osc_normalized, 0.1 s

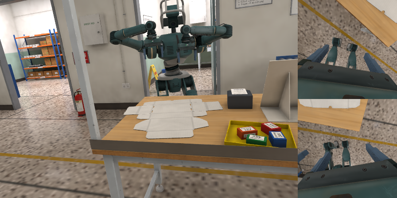R 346 -231 286, 0 0 -100, 0 -100 0, 110. L 352 6 233, 0 0 -100, 0 -100 0, 110. Base. Camera 1817 -424 414, -96 8 -28, 12 99 -11

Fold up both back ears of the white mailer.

[0.000, 0.000, 0.000, 0.000, 0.000, 0.000, -1.00, 0.000, 0.000, 0.000, 0.000, 0.000, 0.000, -1.00, 0.031, -0.007, -0.012]
